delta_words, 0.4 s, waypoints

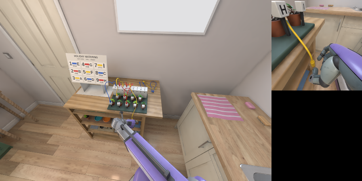R -34 849 476, 2 82 57, 99 6 -13, 10, tips 17 28 104, 18 69 105, 6 36 87, -9 31 79, -18 32 70. Base. Head 18 43. Camera 1686, 0 68 74, 100 0 0

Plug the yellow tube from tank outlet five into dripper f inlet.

R right 2 down 1 away 15 tipaway 0 close 1t500499500i501501500m500500500r500500499l500501501 B501500500
